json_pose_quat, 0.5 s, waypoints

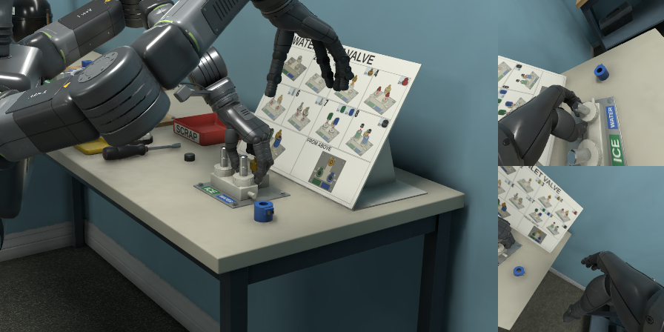R 543 -216 282, 0 0 -100, 92 38 0, 96, tips 15 -12 123, 21 106 124, 4 106 125, -13 107 122, -28 104 102. L 501 66 44, 1 2 -100, -75 66 0, 19, tips 12 -35 122, 18 -76 126, 6 -61 121, -10 -40 59, -21 -40 54. Camera 258 -1453 564, 15 94 -31, 99 -16 1
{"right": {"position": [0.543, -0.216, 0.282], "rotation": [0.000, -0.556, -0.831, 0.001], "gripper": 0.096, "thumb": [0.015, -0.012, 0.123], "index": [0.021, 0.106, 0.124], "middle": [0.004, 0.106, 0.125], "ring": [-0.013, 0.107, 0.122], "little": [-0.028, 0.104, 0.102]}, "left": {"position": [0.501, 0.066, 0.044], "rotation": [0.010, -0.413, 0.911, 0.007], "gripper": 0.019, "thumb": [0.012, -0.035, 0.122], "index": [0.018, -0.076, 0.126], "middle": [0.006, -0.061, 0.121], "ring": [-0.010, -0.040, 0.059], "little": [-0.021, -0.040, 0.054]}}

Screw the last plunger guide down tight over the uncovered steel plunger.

{"right": {"position": [0.543, -0.221, 0.282], "rotation": [0.000, -0.556, -0.831, -0.001]}, "left": {"position": [0.493, 0.052, 0.043], "rotation": [-0.001, -0.139, 0.990, -0.001], "gripper": 0.000, "thumb": [0.017, -0.056, 0.113], "index": [0.021, -0.049, 0.120], "middle": [0.005, -0.054, 0.120], "ring": [-0.010, -0.041, 0.057], "little": [-0.021, -0.041, 0.052]}}
